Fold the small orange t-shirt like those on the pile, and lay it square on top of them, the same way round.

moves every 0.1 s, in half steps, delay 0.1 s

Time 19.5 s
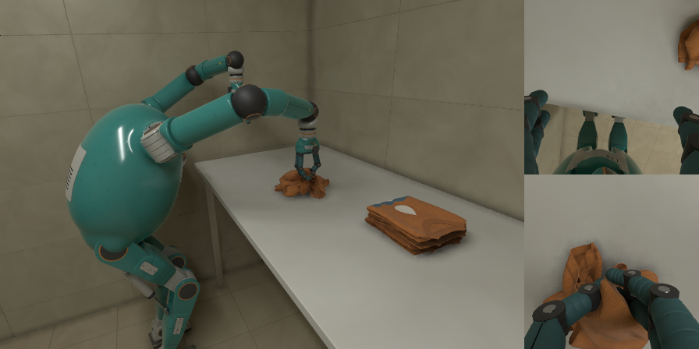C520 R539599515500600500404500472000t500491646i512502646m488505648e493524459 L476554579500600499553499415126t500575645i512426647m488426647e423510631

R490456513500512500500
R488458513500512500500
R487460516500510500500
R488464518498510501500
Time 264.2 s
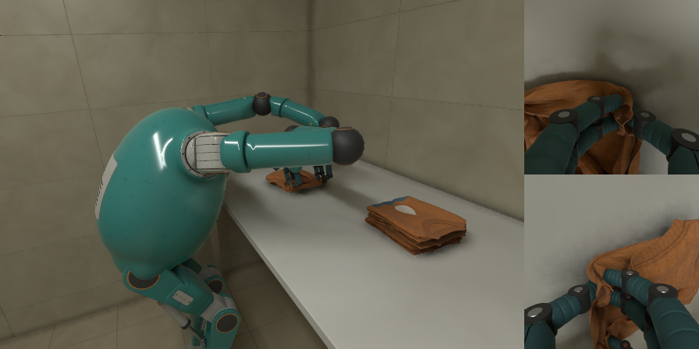C520 R526611527500589545460458582000t500482644i512500645m488498646e551550431 L558613542494596527539527412000t500518643i512503645m488503644e501539567

hold
hold
hold
hold
L501502497496500500500t500482492i500512493m500510494
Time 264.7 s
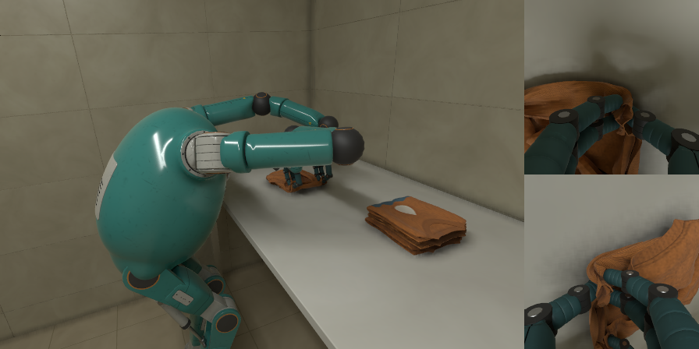C520 R526611527500589545460458582000t500482644i512500645m488498646e551550431 L558614542495597524540524411000t500518643i512503645m488503644e501540570

L502502495493500498500t500492498i500496499m500495500
L503502497492500497500t500505501i500482501m500477503
L502502495490500497500t500510502i500477501m500472503
L502502495490500497500t500513502i500475501m500475501
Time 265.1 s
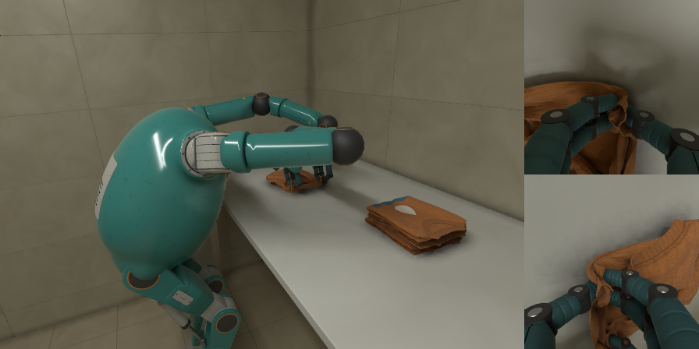C520 R526611527500589545460458582000t500482644i512500645m488498646e551550431 L558614541496598519540519410009t500518644i512494645m488491645e501540571

L502502495490500497500t500507501i500483501m500487500
L503502497490500497500m500495500
L502504495492500497500
L502504495492502497500i500499500
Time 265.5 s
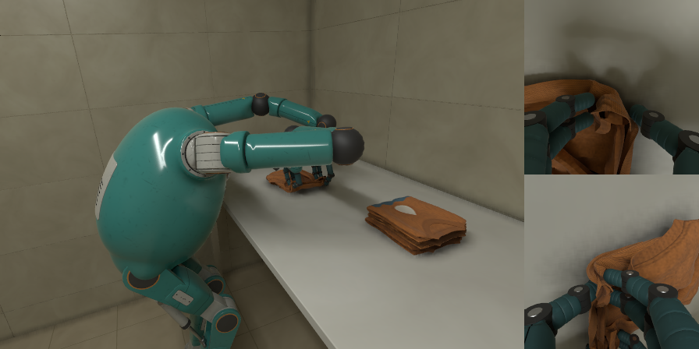C520 R526611527500589545460458582000t500482644i512500645m488498646e551550431 L559615540498599512540512409037t500528645i512474646m488473646e500541574

L502502495490502497500
L503500497490500497500
L502502495491500499500
L502504495491500499500
